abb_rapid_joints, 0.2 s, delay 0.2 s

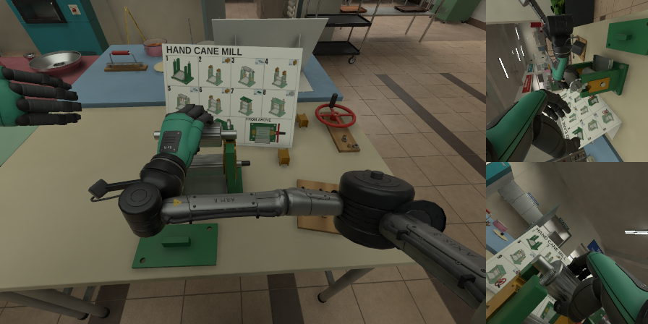R joints 66 3 -87 101 -30 -108 74, 507 83 994, 74 -26 -62, 64 -1 77, 44, tips 14 14 124, 21 72 125, 5 73 125, -12 75 121, -28 70 109. L joints 22 38 26 119 91 -94 -96, 470 304 1081, 80 -16 -57, 19 98 0, 47, tips 15 -16 125, 21 -78 125, 4 -78 125, -12 -78 122, -28 -80 109. Torso joints 244. Base. Head -3 40. Camera 140 -3 1295, 68 -4 -74, -5 -100 1
T_ROB_R: MoveAbsJ [66.2,3.2,-86.8,101.5,-30.5,-108.1,74.0], vmax, fine, tool0;
T_ROB_R: g_MoveTo 43.6;
T_ROB_R: Set_thumb [14.4,13.9,124.4];
T_ROB_R: Set_index [20.9,71.7,125.4];
T_ROB_R: Set_middle [4.8,73.4,125.4];
T_ROB_R: Set_ring [-12.0,75.0,121.3];
T_ROB_R: Set_little [-28.1,70.3,109.1];
T_ROB_L: MoveAbsJ [22.3,37.9,26.5,119.2,90.8,-93.6,-96.1], vmax, fine, tool0;
T_ROB_L: g_MoveTo 46.6;
T_ROB_L: Set_thumb [15.5,-16.1,124.6];
T_ROB_L: Set_index [21.2,-77.5,125.3];
T_ROB_L: Set_middle [3.7,-77.7,125.1];
T_ROB_L: Set_ring [-12.3,-78.3,121.6];
T_ROB_L: Set_little [-27.7,-79.9,109.2];
Set_torso [244.1];
Set_base [0.0,0.0,0.0];
Set_head [-2.9,40.1];

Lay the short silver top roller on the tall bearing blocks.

T_ROB_R: MoveAbsJ [64.2,3.4,-89.7,98.9,-31.7,-106.9,77.6], vmax, fine, tool0;
T_ROB_R: g_MoveTo 28.3;
T_ROB_R: Set_thumb [18.4,68.9,101.3];
T_ROB_R: Set_index [20.1,46.0,117.2];
T_ROB_R: Set_middle [4.6,57.7,119.6];
T_ROB_R: Set_ring [-11.6,69.4,120.2];
T_ROB_R: Set_little [-28.2,68.4,108.9];
T_ROB_L: MoveAbsJ [22.0,37.8,26.7,119.3,90.9,-93.7,-96.1], vmax, fine, tool0;
T_ROB_L: g_MoveTo 46.7;
T_ROB_L: Set_thumb [15.4,-16.0,124.6];
T_ROB_L: Set_index [21.2,-77.5,124.9];
T_ROB_L: Set_middle [3.7,-77.6,125.0];
T_ROB_L: Set_ring [-12.3,-78.4,121.5];
T_ROB_L: Set_little [-27.5,-79.5,108.7];
